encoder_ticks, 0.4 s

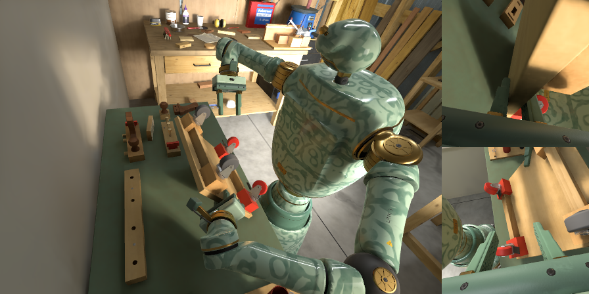R joints 104 67 -74 134 -88 74 -40, 370 -133 265, 13 64 -76, 99 -7 11, 56. L joints 77 42 -72 81 -73 97 -69, 478 117 143, -39 -80 -46, -77 1 63, 18. Torso joints 307. Base. Camera 664 425 671, -33 -66 -68, -93 36 11
3230,2809,1208,3578,1050,2894,1590,56,2926,2528,1228,2970,1215,3153,1266,18,307,0,0,2048

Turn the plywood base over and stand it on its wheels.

3161,2847,1191,3438,1195,2991,1428,56,2929,2528,1228,2972,1214,3155,1263,0,307,0,0,2048
